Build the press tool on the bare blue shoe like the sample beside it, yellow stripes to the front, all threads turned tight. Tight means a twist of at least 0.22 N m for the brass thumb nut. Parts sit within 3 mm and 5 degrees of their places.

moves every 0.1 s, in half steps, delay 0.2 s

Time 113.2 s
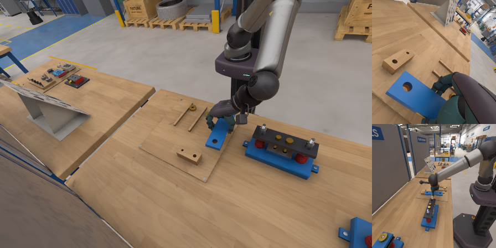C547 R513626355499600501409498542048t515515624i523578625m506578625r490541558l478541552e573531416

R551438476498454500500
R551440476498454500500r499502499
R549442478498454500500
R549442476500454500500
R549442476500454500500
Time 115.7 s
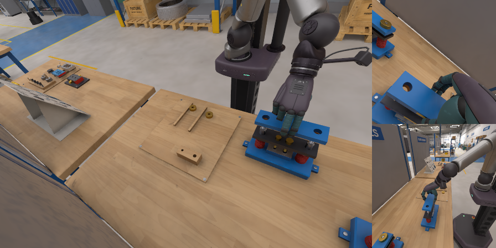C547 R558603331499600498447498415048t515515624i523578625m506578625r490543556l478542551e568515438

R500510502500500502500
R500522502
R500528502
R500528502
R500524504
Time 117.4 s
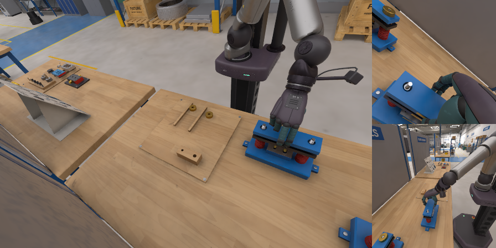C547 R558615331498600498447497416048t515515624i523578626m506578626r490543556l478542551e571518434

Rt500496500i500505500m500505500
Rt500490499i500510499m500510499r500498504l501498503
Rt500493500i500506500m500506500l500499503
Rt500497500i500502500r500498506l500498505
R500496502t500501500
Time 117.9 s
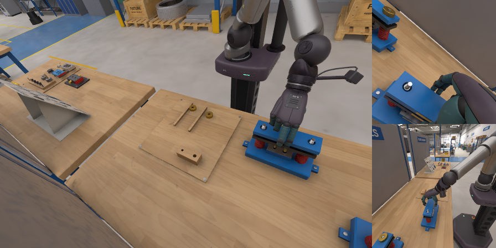C547 R558614331498600498447497416066t515506624i523587625m506587625r490542558l478541553e571518434

R500476504t500502500r500500504l501500502
R495454507r500500502l501500502
R477434525500498500500r500500502
R454432547r500500502l500500502
R429452572500496500500
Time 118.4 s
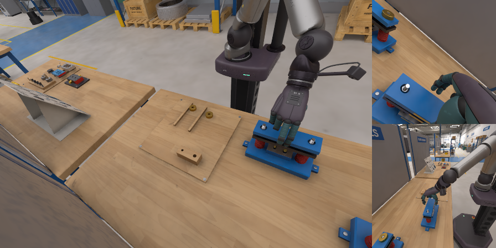C547 R558610332498600498447498415066t515506624i523587625m506587626r490541564l478540557e570517435

R413478586500496500500
R406502595500496498500l501499501
R406516595500496498500
R406524595500496498500
R406530595502494500500
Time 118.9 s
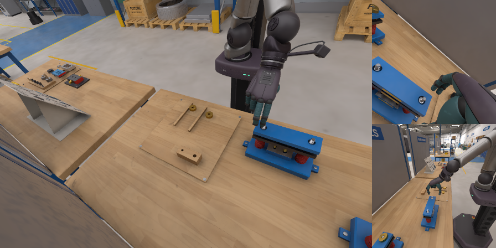C547 R542603347498600498449498414066t515506624i523587625m506587626r490541566l479539559e560510449

R406534595
R406536593502496500500
R406536593500496500500
R408536592500496500500
R415534584500496500500
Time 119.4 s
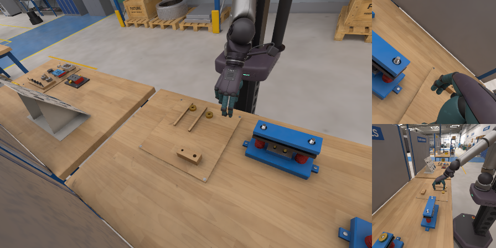C547 R521611367499600499452499412066t515506624i523587625m506587626r490541566l479539560e553507461

R424532576500496500500
R429530568502496500500
R432528564502496500500
R434530565
R434532567500496500500
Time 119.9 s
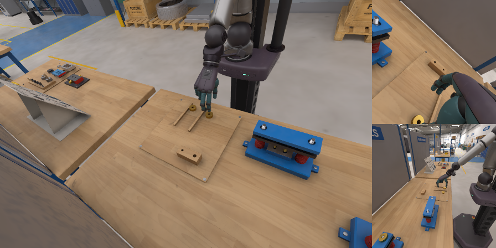C547 R504618384500600499454499411066t515506624i523587625m506587626r490541566l479539560e548507466

R429538572500496500500
R425540574500496500500
R432542566500496500500
R447538552
R468526532
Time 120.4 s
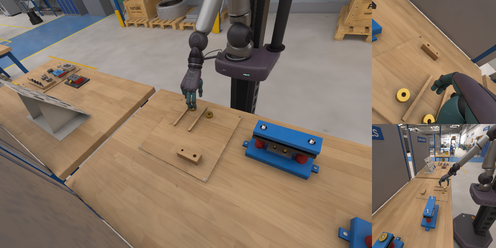C547 R490626398500600500457500410066t515506624i523587625m506587626r490541566l479539560e542507464

hold
hold
hold
hold
hold
hold
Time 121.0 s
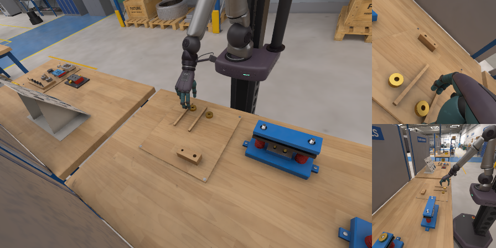C547 R484630403500600500457500409066t515506624i523587625m506587626r490541566l479539560e536508461

R502500502
hold
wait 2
R502516500t500507500i500495500m500495500
R502530500t500510500
R502542502t500505500i500495500m500495500
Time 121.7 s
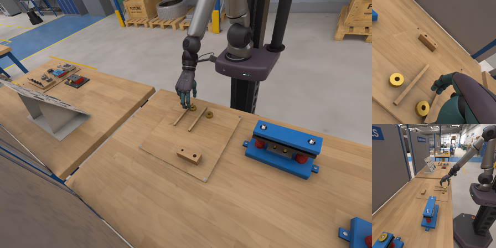C547 R484630403500600500458500409065t515506624i523586625m506587626r490541566l479539560e536508461

R500540502t500504500i500495500m500495500
R500534502t500499500i501500500m500499500
R500526502t500509499i500496500m500496499r500500499l500500499
Rt500502500i500498500r500499500l500501500
R500506502t500508499i499494499m500494499r500500499l500501499
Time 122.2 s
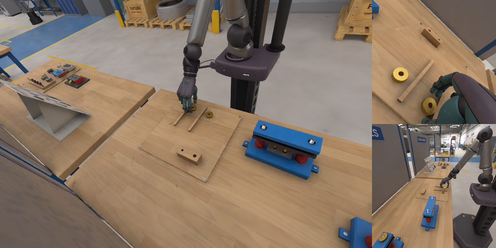C547 R484638403500600500458500409051t515514624i524580626m506580626r490541566l479539560e529510457

Rt500498500i500499500m500499500r500500501l500500501
hold
hold
Rt500504500i500495500m500496500
Rt500504500
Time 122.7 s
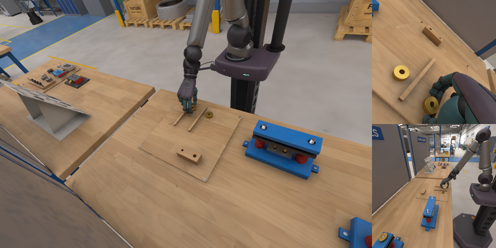C547 R484640403500600500457500409044t515518624i524576625m506576625r490540566l478539560e527511456

Rt500504500i500495500m500496500
Rt500503500i500495500m500496500
Rt500503500i500495500m500496500
Rt500503500i500495500m500496500
Rt500503501i500499500m500496501
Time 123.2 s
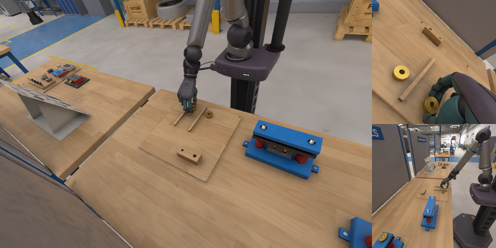C547 R484639403500600500458500409032t515522624i524569626m506570625r490540566l478539560e527511456

Rt500499500m500496500
Rt500501500i500498500m501500500
Rt500507499i499494499m500498499r500500499l501500499
Rt501513497i499493498m500496498r500500497l501500497
Rt501513497i499493498m500495498
R502496500t501513497i499493498m500494498r500500497l501500497
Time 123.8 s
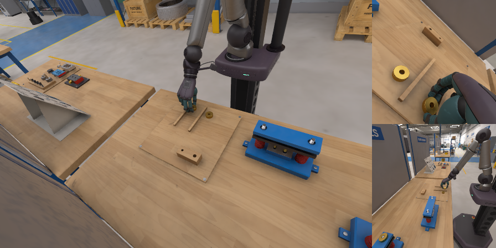C547 R484639403500600500458500409028t515524625i524567626m506567625r490540566l479539559e527511456

R504480497500498500500i499492498r500500497l501501497
R511462491500496500500t501513497r500500497
R530446471500490500500r500500497l500500498
R550440450500482500500t501514497r500501497l500500498
R569438430500476500500t501516496i499491498m499493498l500500498
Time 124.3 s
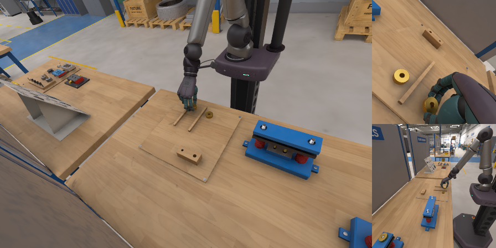C547 R485636402500600500459500409027t515525624i524567625m506566625r490540561l479540555e529510457

R576440421500472500500t501517496i499490498r500501498l500501498
R580442419500472500500t501518495m500492497r500501498
R580444417500472500500t502518495l500501499
R580446417500472500500r500501499l500501499
R580446417498472500500
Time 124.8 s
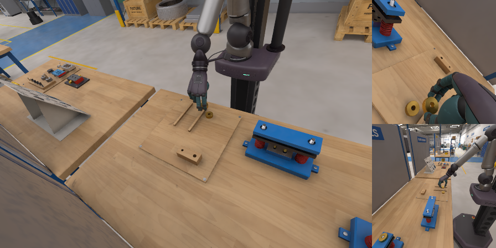C547 R500623387500600500476500403026t515525624i524566626m506566625r490541557l478541552e540508462

R580448417498472498500
R580448417498472498500i498490497r499501499
R583450415500470498500
R583452415500470500500
R583454413500470500500
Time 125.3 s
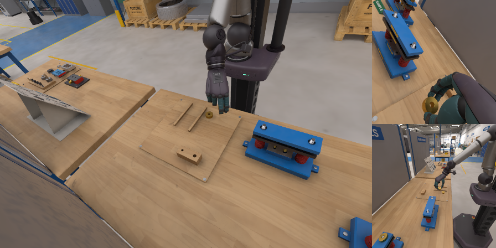C547 R518612368500600500497500400026t515525624i524566626m506566625r490543556l478542551e543507461

R583458415500470500500
R583462413498470500500
R582472417498472500500e501514442
R569492430498476500500
R550510450500482500500
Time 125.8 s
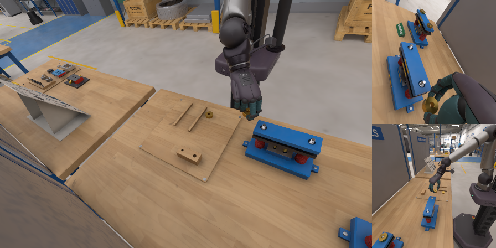C547 R536603349500600500520501402026t515525624i524566626m506566625r490543556l478542551e543509452

R527514473
R511508491498496498500
hold
hold
hold
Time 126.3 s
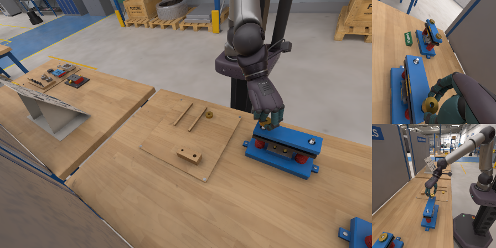C547 R544605340500600500530500405026t515525624i524566626m506566625r490543556l478542551e543512443

hold
hold
R498496504
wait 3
R498506502
R498514502
R498520502
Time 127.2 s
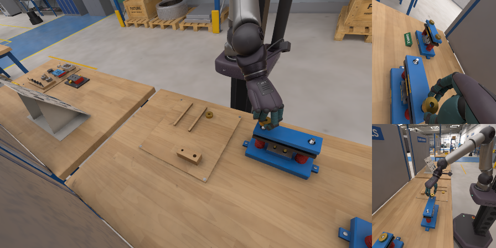C547 R544605340500600500530500405026t515525624i524566626m506566625r490543556l478542551e542512443

R498518504
R500512504
hold
hold
hold
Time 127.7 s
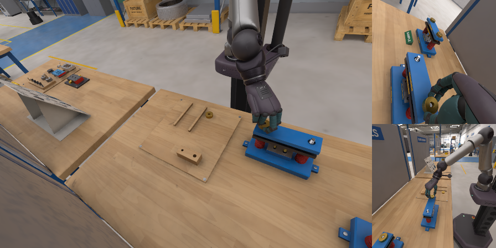C547 R544608340500600500530500405026t516525624i524567626m506566625r490543556l478542551e541512442

R500498504500512500500
R500500504500526500500
R500500504500546502500
R500500504502562500500t503517496
R500500504500572500500
R500500502500576500500
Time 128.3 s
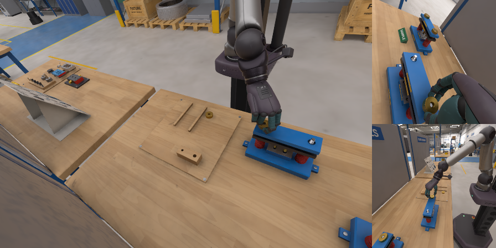C547 R544608340500600500517500402026t515526624i524567626m506566625r490543556l478542551e545512442

R500500504500576502500
R500500502500580502500
R500500502500592502500e635538480
R500500502500606502500
R500498502500620502500
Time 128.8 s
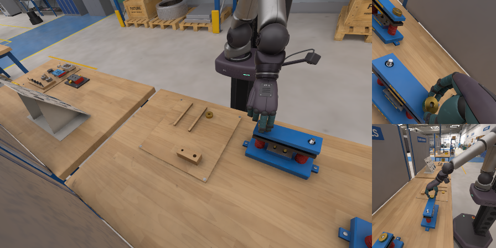C547 R544608340501600500464500407026t516525624i524566626m506566625r490543556l478542551e564513443

R500498502500626502500
R500498502500630500500
R500498502500622500500
R500500502502588500500
hold
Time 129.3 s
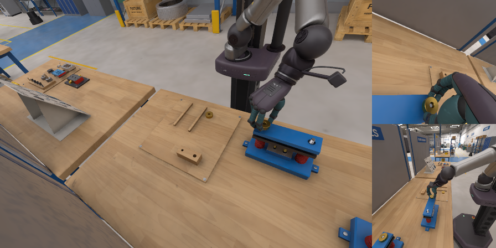C547 R544608340500600499406500467026t515525625i524566626m506566625r490543556l478542551e591527433

hold
hold
hold
R500498502500500500500
R496500502t503514497i499493498m500495499
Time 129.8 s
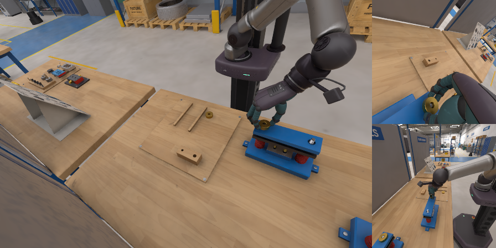C547 R544608340500600500400500504026t515525625i524566626m506566625r490543556l478542551e596536425

R481500504t501505499i500498499m500498499
R468500502t500499500i500501500m500501500
R462500495500494500500t500498500i500504500m500504500
R467502486500490500500t501499499i500507500m500507500
R472502483500484500500t502501499i500511500m500510500r500498504l501498502
R472502483500482502500t503506499r500499504l501498506
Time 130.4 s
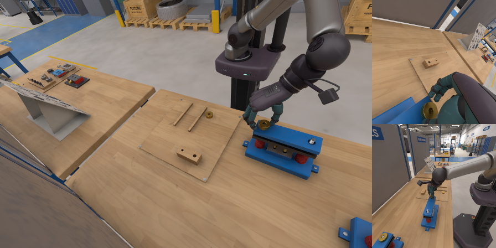C547 R541608340500600500400500502042t513512625i524568625m506568625r490543556l478542551e594535424

R469502490500482502500t503510499r500498507l500500504
R470500498500482502500t501514499i500501500l500500502
R471500511500482500500t499517499r500499505l500500502
R474500519500482500500t495518499r500500502
R481500526502482500500t492516499r500500502
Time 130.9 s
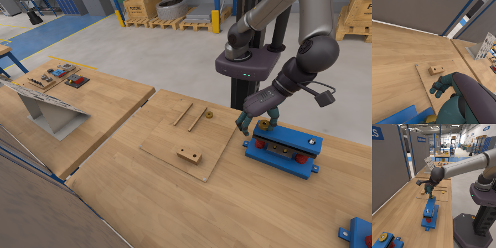C547 R536609336500600499401500490055t522507624i524577625m506577625r490540563l478540556e591534423

R492500529502482502500t490510500l500500502
R505500527502480500500t488502500
R517502522500480500500t489497501l501500501
R522502515500480500500t490492501
R527502507500480500500t493489501l501499501
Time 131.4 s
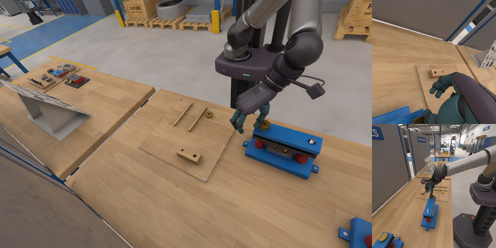C547 R533608340500600500403500477033t517529622i524577625m506577625r490540566l478540559e589529428

R531502498500480500500t497486502
R529502489500480500500t501485502
R524502481500482500500t504487502
R517500474500482500500t508490501
R508500471500482500500t511495501
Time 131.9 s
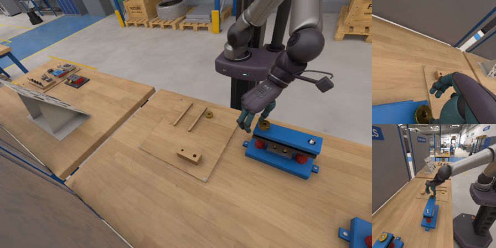C547 R538609340500600500407500464045t503517623i524577625m506577625r490540566l479539560e589526432

R497500471500482500500t514500501
R487498476498482500500t513506501
R480498481498482500500t510510500
R475498489498482500500t505513500
R474498499500482500500t501515500
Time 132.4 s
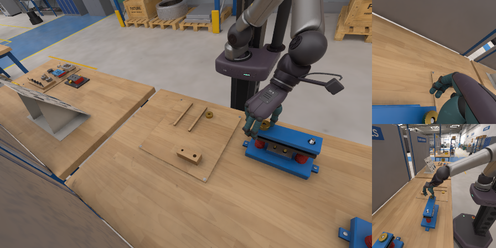C547 R540609334500600500413500451059t518503624i524577625m506577625r490540566l479539560e587526430

R475500509500482500500t498515500
R480500518500482500500t496511499
R483500524500482500500t493510499
R490500529502480500500t488506500
R505500529502480500500t486498501
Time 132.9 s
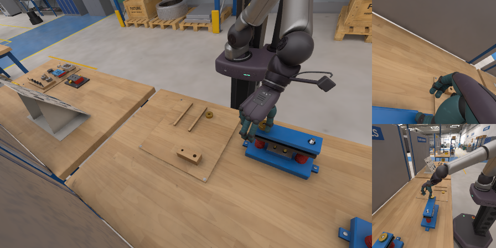C547 R536609333500600499419500441042t531520623i524577625m506577625r490540566l479539560e582524431

R517502526502480500500t486492501
R526504517500480500500t485487501
R533504512500480500500t489482502
R534504500500480500500t495480502
R533502492500482500500t500483502
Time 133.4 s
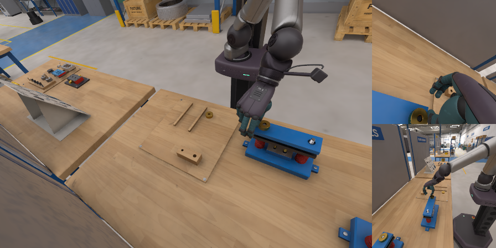C547 R536609337500600500428500431033t509529622i524577625m506577625r490540566l479539560e578519435

R526500481500482500500t504488501
R519498476500482500500t508495501
R509500475500482500500t511500501
R499500474500482500500t513505502
R491500477498482500500t513510501
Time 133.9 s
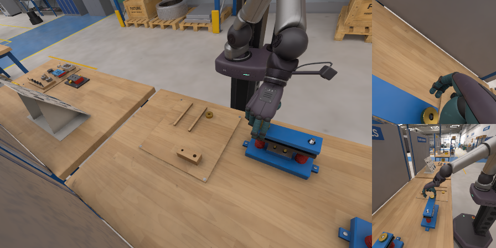C547 R542609335500600500438500421059t505504623i524577625m506577625r490540566l479539560e576518436

R482500480498482500500t509515501
R477498489498482500500t504518500
R472498499500482500500t498519500
R473498509500482500500t496517499
R476500519500480500500t493513499
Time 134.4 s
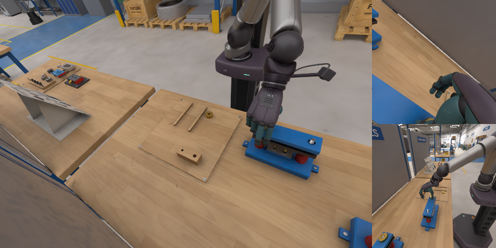C547 R541609330500600500449500414052t526510624i524577625m506577625r490540566l479539560e571518433

R483500526500480502500t488507500
R494498530500480500500t487498501
R509500529500480500500t486492502
R519502526500480500500t487486502
R528502521502480500500t491481502
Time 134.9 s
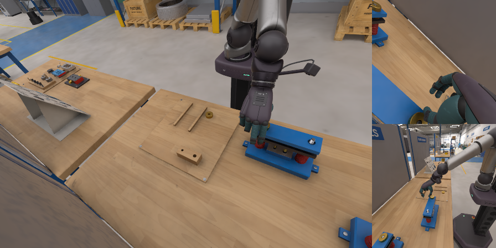C547 R537609333500600499461499408029t519533622i524577625m506577625r490540566l479539560e564515436

R533502514502480500500t497479502
R534502502502482500500t502482501
R532500498500482500500t506488501
R520500517t509495501
R508500537t512501501
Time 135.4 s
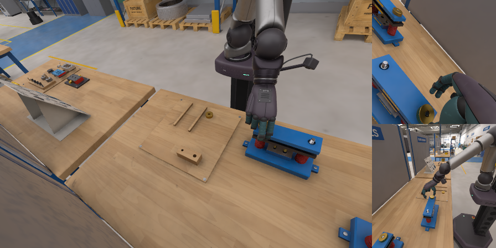C547 R542609336499600500474500403052t503510623i524577625m506577625r490540566l479539560e560513439

R499500540t511504501
Rt504508500
Rt501507500
Rt499506500
hold
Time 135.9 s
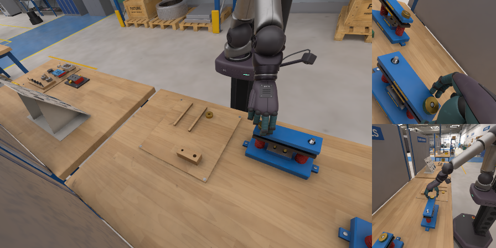C547 R544610340500600500478500402050t516512624i524577625m506577625r490540566l479539560e558512443

R498498500
R494498485
R493498471
R500498468500498498500
R509498475500496500500
